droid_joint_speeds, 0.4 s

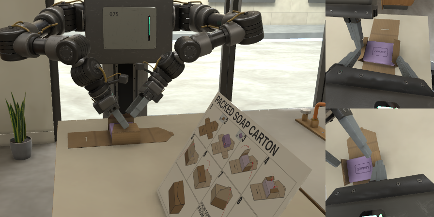R joints 83 27 -84 89 -63 10 -120, 565 -68 72, -1 54 -84, 100 3 0, 0. L joints 92 23 -108 114 -30 -15 -101, 491 -34 85, 20 -67 -72, -97 -3 -24, 102. Torso joints 627. Base. Camera 1811 -189 550, -93 18 -32, 19 98 2

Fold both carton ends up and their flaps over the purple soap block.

[-0.05, 0.04, 0.00, 0.10, 0.03, -0.06, 0.04, 1.00, -0.07, -0.02, 0.02, -0.29, -0.02, 0.41, 0.03, 0.08, 0.000, 0.000, 0.000, 0.000]
